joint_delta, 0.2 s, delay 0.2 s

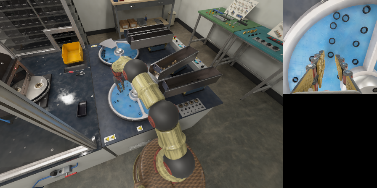R joints -10 44 25 61 0 50 -2, 746 126 40, -1 -1 -100, 21 -98 1, 27. Torso joints 263. Base. Camera 50 169 902, 54 -20 -82, -33 -94 0

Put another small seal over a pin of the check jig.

R502509501495500496498500 B500500500
